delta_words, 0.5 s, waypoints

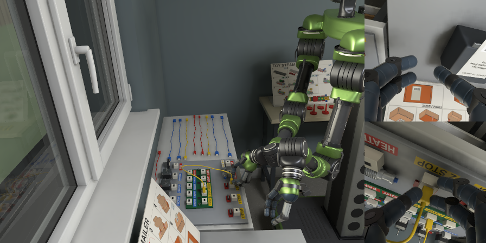R 166 830 1092, -53 85 8, 36 30 -88, 12, tips 0 -12 146, 12 23 147, -12 11 143. L 242 739 762, -40 91 -9, 12 -5 -99, 20, tips 0 19 146, 12 -18 147, -12 -18 146. Base. Camera 877, -3 44 90, 100 8 0

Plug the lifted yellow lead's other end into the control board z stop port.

R right 15 up 36 near 3 tipaway 0 open 16t500487500i500507500m500509502 L right 0 open 10t500505500i500496500m500495500 B499501500
